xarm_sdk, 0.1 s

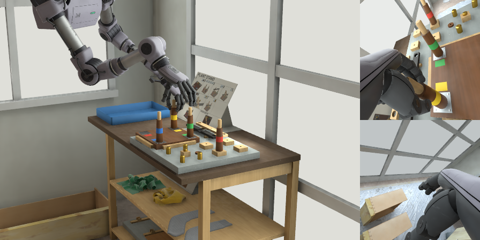R 586 -210 1235, 0 0 -100, 100 0 0, 96, tips 15 -12 123, 26 105 124, 5 106 125, -16 106 122, -40 102 103. L 280 504 1008, -2 -1 -100, -97 24 1, 34, tips 15 -22 124, 23 -71 126, 5 -71 125, -11 -40 66, -27 -38 59. Base. Camera 1322 -2083 1716, -35 90 -27, 93 36 0
right.set_servo_cartesian([586.2, -210.0, 1235.2, -180.0, -0.1, 90.0])
right.set_gripper_position(850)
right.move_thumb(15.0, -12.0, 123.1)
right.move_index(25.9, 105.4, 124.4)
right.move_middle(5.0, 106.3, 125.3)
right.move_ring(-16.1, 106.2, 121.7)
right.move_little(-39.7, 102.0, 103.2)
left.set_servo_cartesian([280.0, 504.2, 1008.3, 179.2, -0.6, -103.8])
left.set_gripper_position(298)
left.move_thumb(15.0, -22.4, 124.0)
left.move_index(22.7, -71.3, 125.6)
left.move_middle(5.0, -70.9, 125.0)
left.move_ring(-11.3, -40.0, 66.0)
left.move_little(-27.0, -37.6, 59.0)
base.move(0.0, 0.0, 0.0)

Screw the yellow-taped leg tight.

right.set_servo_cartesian([586.3, -209.9, 1235.1, -180.0, 0.0, 90.0])
left.set_servo_cartesian([280.8, 503.0, 1008.0, 180.0, 0.1, -87.1])
left.move_thumb(15.0, -22.3, 124.0)
left.move_index(22.3, -71.4, 125.6)
left.move_middle(5.0, -70.5, 124.9)
left.move_ring(-11.5, -40.0, 66.2)
left.move_little(-27.0, -37.7, 58.4)
base.move(0.1, -0.1, 0.0)
